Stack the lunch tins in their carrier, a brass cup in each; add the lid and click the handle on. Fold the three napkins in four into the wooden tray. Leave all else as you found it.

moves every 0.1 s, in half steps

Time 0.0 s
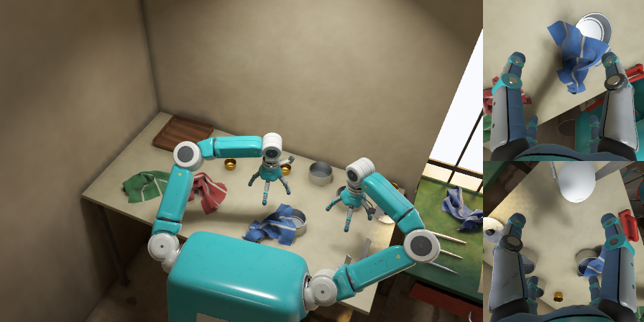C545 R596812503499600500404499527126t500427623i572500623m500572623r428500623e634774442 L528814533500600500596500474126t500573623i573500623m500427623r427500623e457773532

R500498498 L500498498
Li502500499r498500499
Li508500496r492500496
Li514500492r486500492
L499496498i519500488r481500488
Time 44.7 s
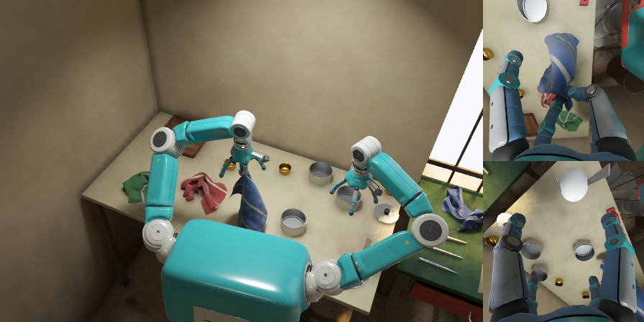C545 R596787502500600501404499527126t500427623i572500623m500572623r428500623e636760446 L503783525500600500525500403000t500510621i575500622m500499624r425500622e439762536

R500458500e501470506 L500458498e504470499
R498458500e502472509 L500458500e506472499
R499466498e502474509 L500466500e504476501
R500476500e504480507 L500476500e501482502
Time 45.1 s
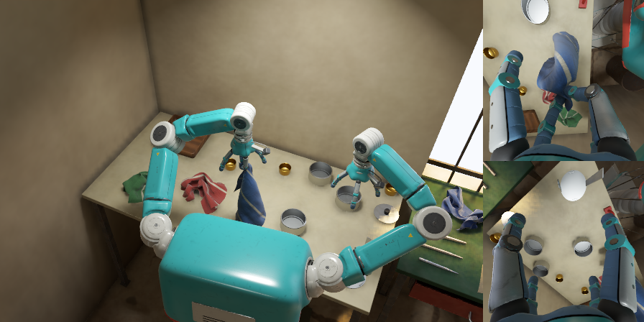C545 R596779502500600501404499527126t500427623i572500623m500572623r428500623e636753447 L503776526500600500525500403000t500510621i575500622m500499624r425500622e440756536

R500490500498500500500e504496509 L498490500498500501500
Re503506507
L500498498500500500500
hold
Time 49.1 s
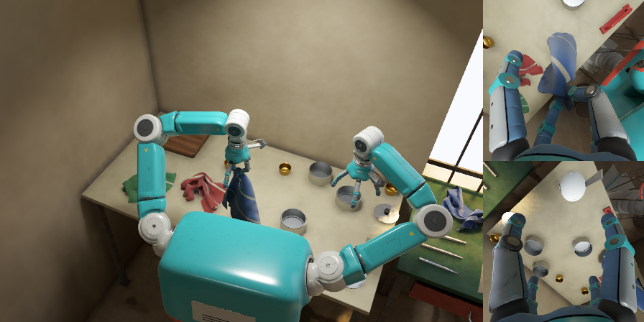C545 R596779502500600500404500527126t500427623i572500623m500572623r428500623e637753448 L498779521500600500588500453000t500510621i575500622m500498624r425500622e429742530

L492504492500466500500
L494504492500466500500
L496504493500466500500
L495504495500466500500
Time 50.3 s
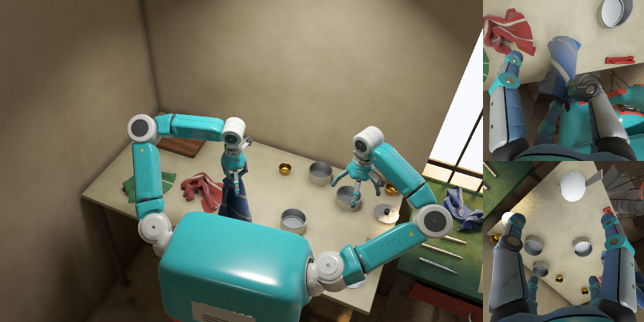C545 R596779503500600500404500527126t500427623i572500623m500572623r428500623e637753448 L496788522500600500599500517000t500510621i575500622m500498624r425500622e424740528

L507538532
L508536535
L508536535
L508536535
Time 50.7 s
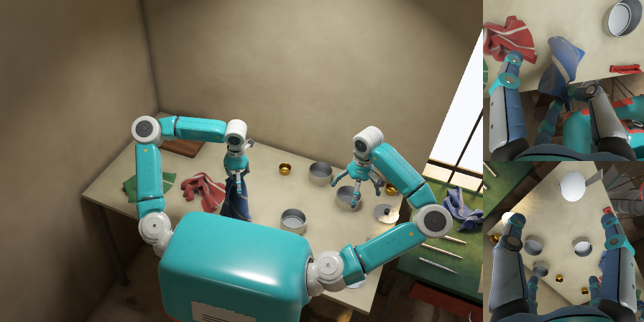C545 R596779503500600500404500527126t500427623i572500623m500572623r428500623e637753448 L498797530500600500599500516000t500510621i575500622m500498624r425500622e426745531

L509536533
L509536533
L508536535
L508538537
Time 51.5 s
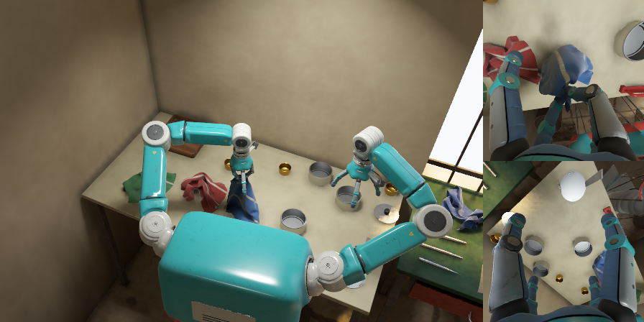C545 R596779503500600500404500527126t500427623i572500623m500572623r428500623e637753448 L502815545500600500599500516000t500510621i575500622m500498624r425500622e430756537

L508536535
L508536535
L507536532
L508536535
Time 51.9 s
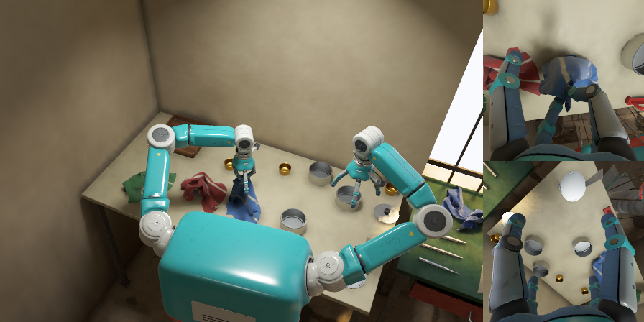C545 R596779503500600500404500527126t500427623i572500623m500572623r428500623e637753448 L504823553500600500599500516000t500510621i575500622m500498624r425500622e433762539

L508536535
L508536535
L510538535
L510538535
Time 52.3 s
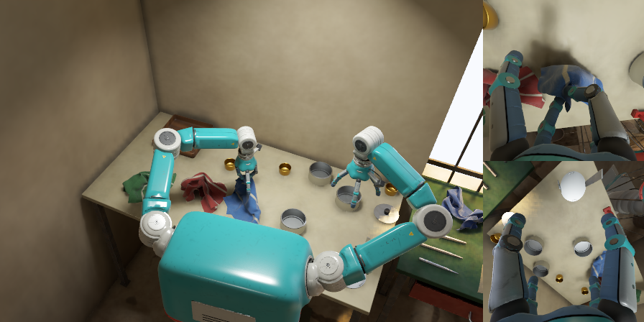C545 R596779503500600500404500527126t500427623i572500623m500572623r428500623e637753448 L506832562500600500599501516000t500510621i575500622m500498624r425500622e437768541

L508538535
L508534535
L509534533
L509536533
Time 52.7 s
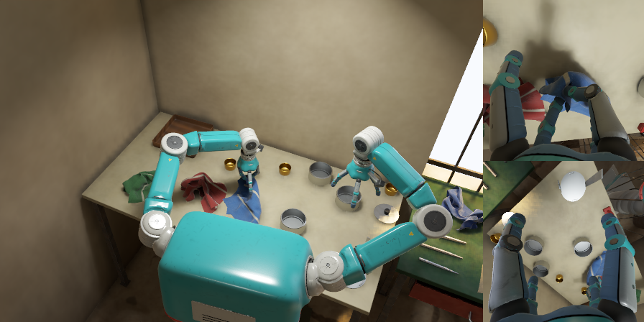C545 R596779503500600500404500527126t500427623i572500623m500572623r428500623e637753448 L508840569500600500599501516000t500510621i575500622m500498624r425500622e442774542

L508538535
L508536535
L508538535
L508538535
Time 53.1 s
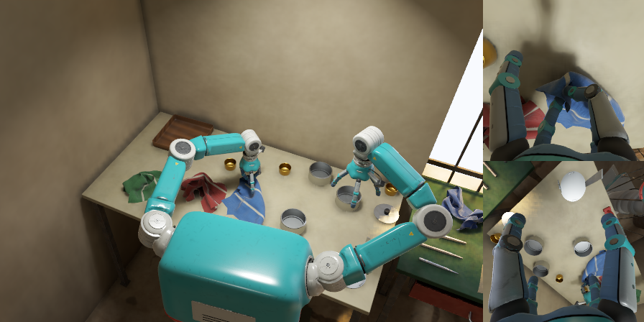C545 R596779503500600500404500527126t500427623i572500623m500572623r428500623e637753448 L510848577500600500599501516000t500510621i575500622m500498624r425500622e448781542

L509538533
L506532526
L504530517
L504524511
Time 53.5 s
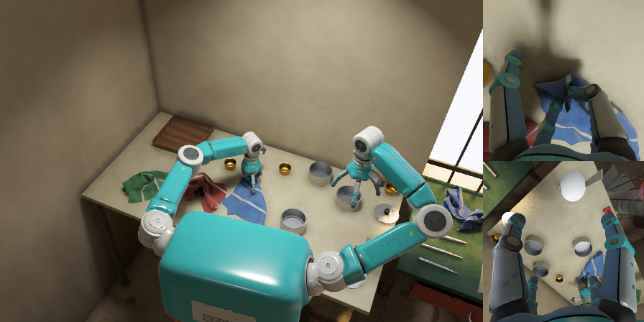C545 R596779503500600500404500527126t500427623i572500623m500572623r428500623e637753448 L512857583500600500599500516000t500510621i575500622m500498624r425500622e455788541

L503516505
L500506502
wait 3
Lt500474479i502500499m500538455r498500499
Lt500490492i509500495m500519479r491500495
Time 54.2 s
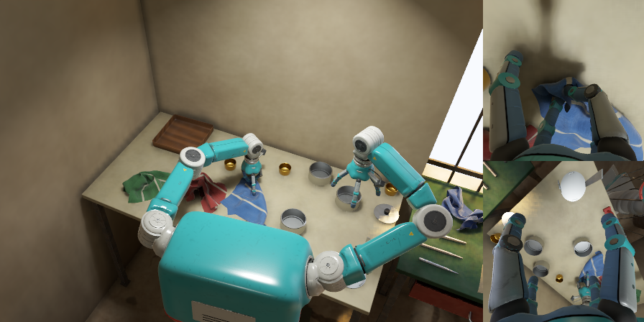C545 R596779503500600500404500527126t500427623i572500623m500572623r428500623e637753448 L512859584500600500599500516000t500510621i576500622m500498624r424500622e456790540

Lt500511501i514500492m500490496r483500490
Lt500520503i516500490m500473500
Lt500523504i514500491m500470501r490500493
Lt500513502m500477503r493500494
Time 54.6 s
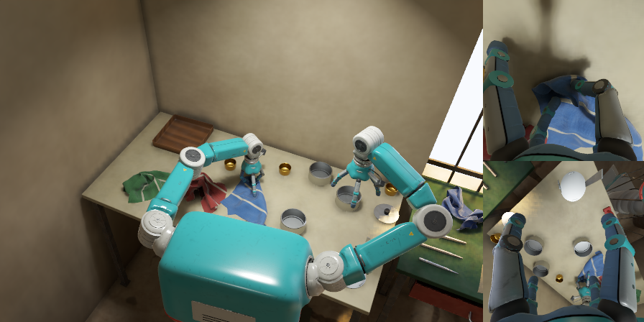C545 R596779503500600500404500527126t500427623i572500623m500572623r428500623e637753448 L512859584500600500599500516033t500526623i592500612m500479622r409500613e456790540

Lt500504501m500491501r495500496
Lt500499500
Li502500498
L500498498500500498500
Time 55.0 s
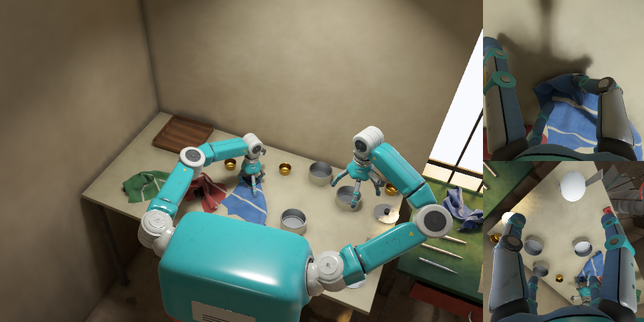C545 R596779503500600500404500527126t500427623i572500623m500572623r428500623e637753448 L512859584500600500599500516046t500529623i595500610m500470623r404500608e456790540

hold
L499496498
hold
hold
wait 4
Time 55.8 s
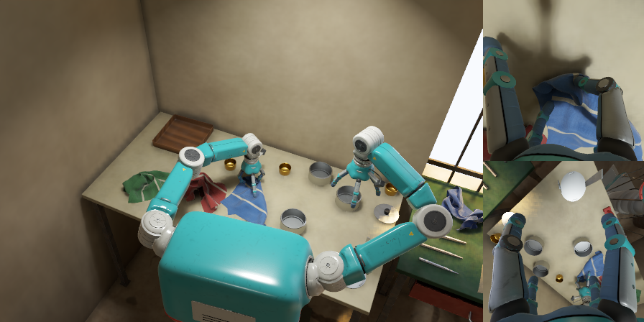C545 R596779503500600500404500527126t500427623i572500623m500572623r428500623e637753448 L512859583500600500599500516046t500529623i595500610m500470623r404500608e455790540

L500488500500498500500
L500480500
L498468501500498500500
L498460501500496500500
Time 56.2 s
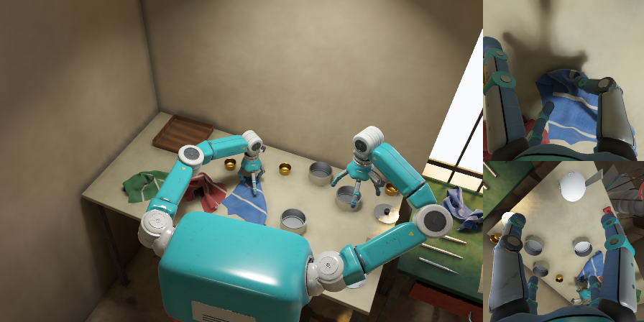C545 R596779503500600500404500527126t500427623i572500623m500572623r428500623e637753448 L512854584500600500598500518046t500529623i595500610m500470623r404500608e455788540

L498456501500496500500
L498456501500496500500
L497458503500496502500
L497458503
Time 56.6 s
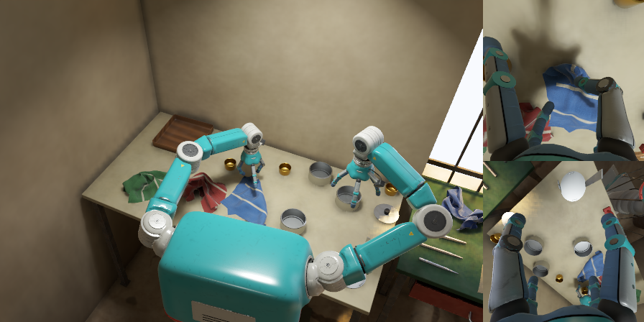C545 R596779503500600500404500527126t500427623i572500623m500572623r428500623e637753448 L511845585500600500598500521046t500529623i595500610m500470623r404500608e455783541

L498468500500498500500
L498478500
L500488500
hold
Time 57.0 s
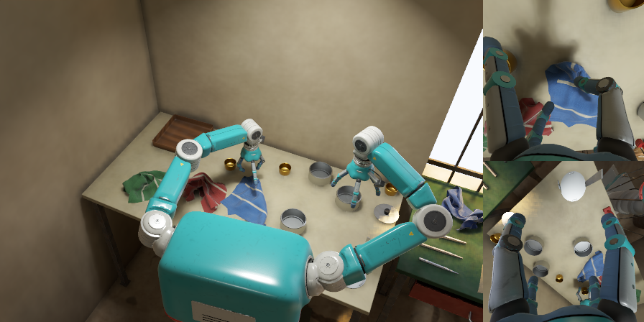C545 R596779503500600500404500527126t500427623i572500623m500572623r428500623e637753448 L511842585500600500598500522046t500529623i595500610m500470623r404500608e455781540

hold
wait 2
Lt500506502i499500501m500494502r503500503
Lt500520504i491500506m500480504r511500508
Lt500531503i483500511m500466502r518500512
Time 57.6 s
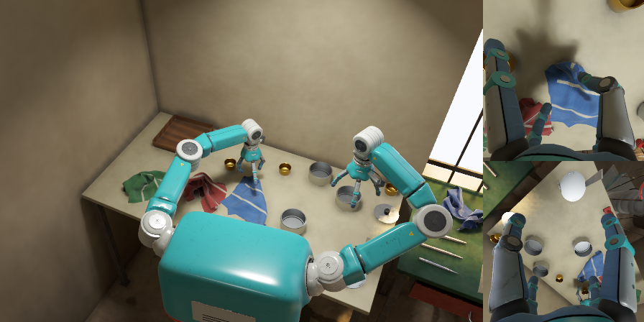C545 R596779503500600500404500527126t500427623i572500623m500572623r428500623e637753448 L511842585500600500598500522069t500542626i590500614m500459627r410500613e455781540

Lt500534499i481500511m500464498r520500512
Lt500523497i486500508m500474496
Lt500514496i492500504r508500504
Lm500495498
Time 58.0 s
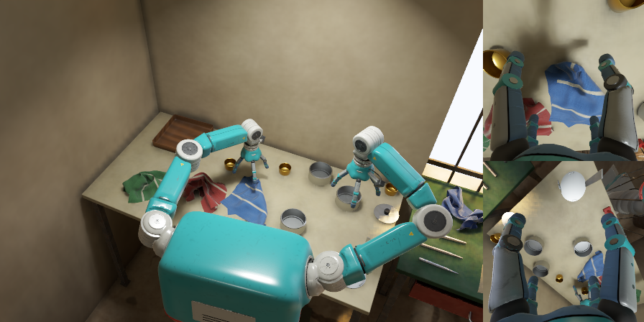C545 R596779503500600500404500527126t500427623i572500623m500572623r428500623e637753448 L511842585500600500598500522126t500571624i574500623m500428624r426500623e455781540

Lt500503499
L498496500t500496500i495500500m500504499r505500500
L493498504500498500500t500487500i488500500m500512500r513500500
L485498511502494499500i489500500m500512500
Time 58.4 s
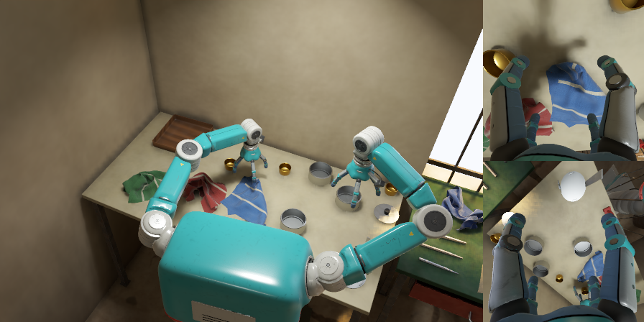C545 R596779503500600500404500527126t500427623i572500623m500572623r428500623e637753448 L510842586500600500597500523115t500564624i565500624m500436624r435500624e455781540

L477498517504494499500t500491500i490500500m500511500r511500500
L473498520505494497500t500494500i490500500m500511500r511500500
L470500524505492497500t500495500i489500500m500511500r511500500
L467500525507490497500t500495500i490500500m500511500r511500500
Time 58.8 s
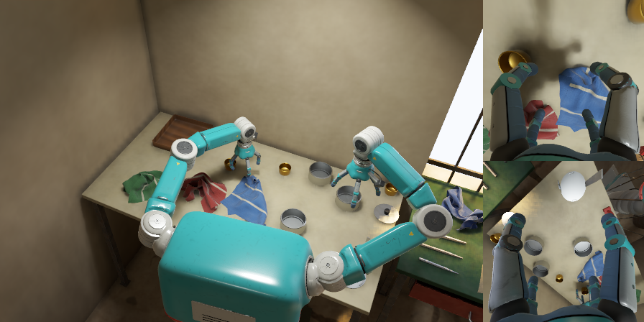C545 R596779503500600500404500527126t500427623i572500623m500572623r428500623e637753448 L504842591502600504596497528093t500555624i553500624m500449623r448500623e450781541

L465500527507490497500t500494500i490500500m500504500r504500500
L465500529507490497500t500493500i496500500m500504500r504500500
L465500529505490497500t500492500i496500500m500503500r504500500
L467500527505492497500t500499500i493500499m500509499r508500499
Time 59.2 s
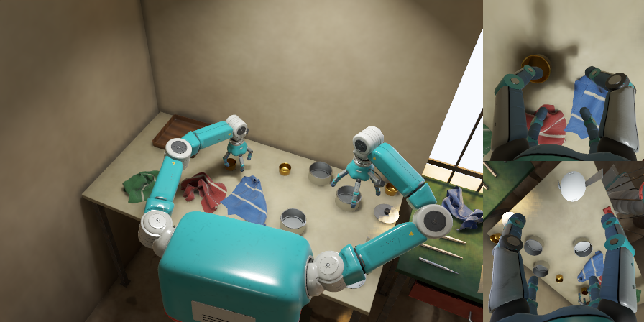C545 R596779503500600500404500527126t500427623i572500623m500572623r428500623e637753448 L497843598504600508593494535080t500547624i546500624m500454623r454500623e445781542

L467498527507492497500t500486498i473500494m500527494r527500494
L465498527507490497500t500498500i500500499m500500499r501500500
L470500524505492497500t500499500i507500501m500493501r494500501
L473500520504492499500i513500502
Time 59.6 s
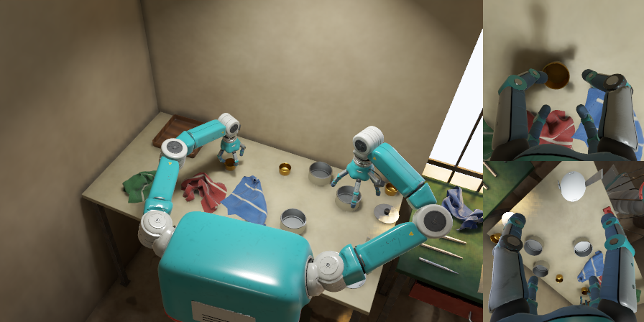C545 R596779503500600500404500527126t500427623i572500623m500572623r428500623e636753448 L490844604505599512591490540071t500544623i541500623m500459623r459500623e441782543

L480498514504494499500
L488498509
hold
hold
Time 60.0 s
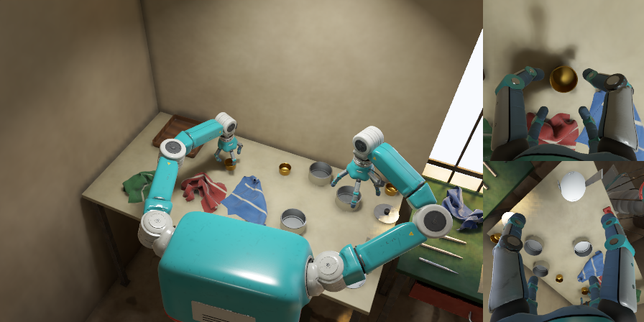C545 R596779503500600500404500527126t500427623i572500623m500572623r428500623e637753448 L488844606505599514590489542075t500544623i544500623m500456623r456500623e439782543

L500496498
hold
Li501500500r499500500
Lt500505501i508500501m500496501r492500501
Lt500514502i522500500m500487502r478500500
Lt500519501i537500495m500478501r465500495
